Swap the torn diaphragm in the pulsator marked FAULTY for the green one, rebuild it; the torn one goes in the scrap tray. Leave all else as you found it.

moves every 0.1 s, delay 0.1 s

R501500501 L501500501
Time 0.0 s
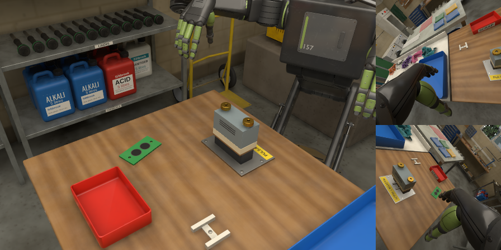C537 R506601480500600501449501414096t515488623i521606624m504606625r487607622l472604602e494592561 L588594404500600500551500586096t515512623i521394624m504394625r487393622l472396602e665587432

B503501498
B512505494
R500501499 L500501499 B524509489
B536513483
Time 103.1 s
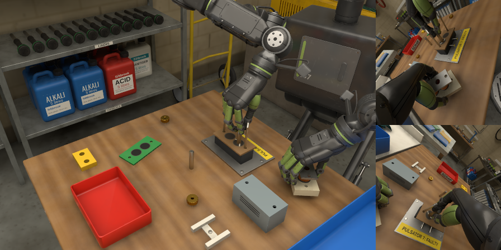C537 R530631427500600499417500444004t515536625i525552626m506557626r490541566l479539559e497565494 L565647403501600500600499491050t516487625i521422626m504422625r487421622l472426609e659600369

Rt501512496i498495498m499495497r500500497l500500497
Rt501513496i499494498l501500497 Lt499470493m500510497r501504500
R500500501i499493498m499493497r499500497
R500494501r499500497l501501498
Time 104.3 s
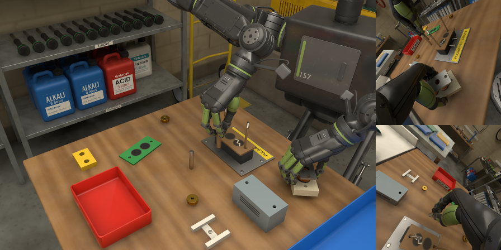C537 R514628413501600500417501444000t515539624i524550625m506558626r490541557l478540552e496569491 L565647403501600500600499491050t515487624i521422626m504421625r488421622l472426609e659600369

R500524466r500501499l500501499
R503524476
R503521486
R502516495
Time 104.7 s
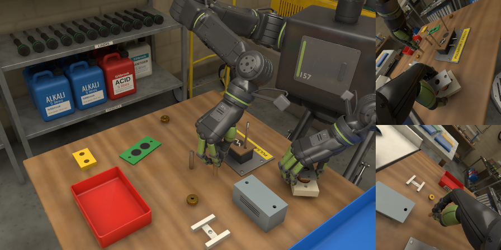C537 R514638399501600500417501444000t515539624i524550625m506558626r490542557l478541551e499575480 L565647402501600500600499491050t515487624i521422626m504421625r488421622l472426609e659600369

R501512499
R501508501
R501506501
hold
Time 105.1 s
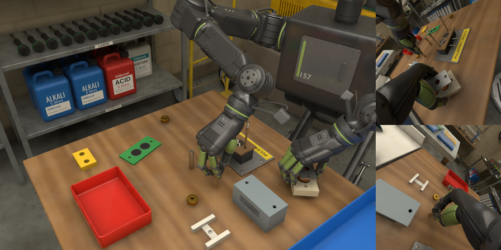C537 R514642399500600499417500444000t515539624i524550625m506558626r490542556l478541551e499577479 L565647403501600500600499491050t515487624i521422626m504421625r488421622l472426609e659600369

R500502501
hold
hold
Rt499510496i499498499r500501499
hold
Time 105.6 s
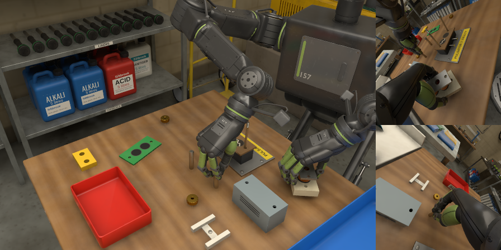C537 R514643398500600499417500444000t515539624i524550625m506558626r490542556l478541551e499577479 L565647403501600500600499491050t515487624i521422626m504421625r488421622l472426609e659600369

hold
Rt500505499i500499500m500496499
Rt501500500i501500500m500499500r500499500
R500502501t500498500i500502500m500502500
R500502501t500496500i500505500m500504500 Lt501471494
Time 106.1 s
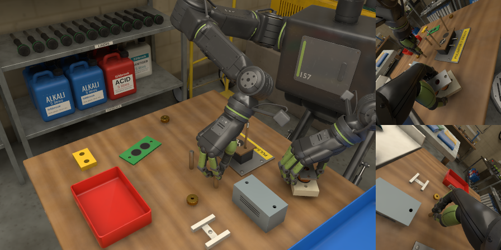C537 R514643399500600499417500444002t515537624i524550625m506559626r490542556l478541551e499577479 L565647403501600500600499491050t515487624i521422626m504421625r488421622l472426609e659600369

Rt500490500i501514500m500510499r500499502l500499501
Rt500478500i501531500m500523499r500499504l501497503
Rt500469500i500534500m500528500l501498505
R501499501i499528500m500522500r500499506
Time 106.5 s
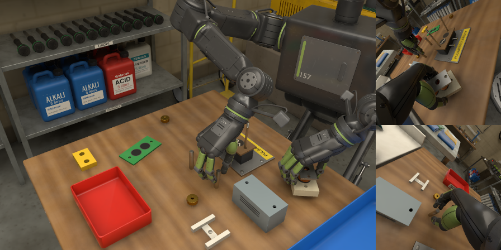C537 R514643399500600499417500444046t515517625i525577626m506580626r490541559l479539554e499577479 L565647402501600500600499491050t515487624i521422626m504421625r488421622l472426609e659600369

R500498501t500485500i499514500
R500496500r500500504l500501503
R500492500m501501500r500500502
R501489501r500500502l500500502
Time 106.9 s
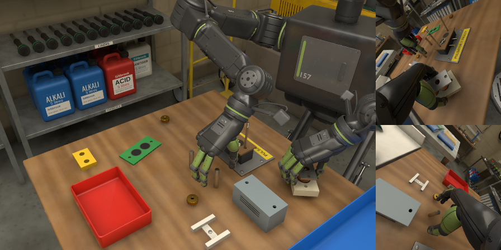C537 R514641398500600499417500444074t515502625i524591626m506591625r490540564l479540558e499576479 L565647402501600500600499491050t515487624i521422626m504421625r488421622l472426609e659600369

R502487501l500500502
R503486501
R505485501l500500501
R507485501
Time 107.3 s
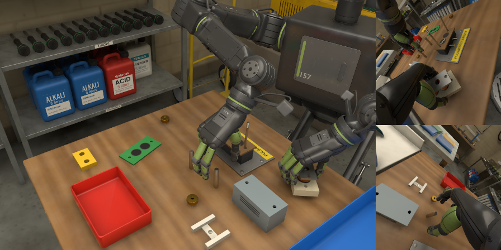C537 R515635399500600499417500444074t515502625i524591626m507591626r490540566l478540559e500573480 L565647402501600500600499491050t515487624i521422626m504421625r488421622l472426609e659600369

R516486502
R525488503
R529490507
R529491510
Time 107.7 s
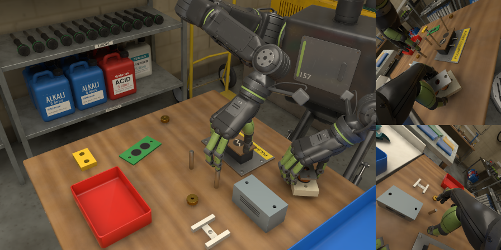C537 R524629400500600499417500444074t515502625i524591626m507591626r490540566l478539560e503569478 L565647402501600500600499491050t515487624i521422626m504421625r488421622l472426609e659600369

R529492514
R527494517e508487500
R518498524
R507503531
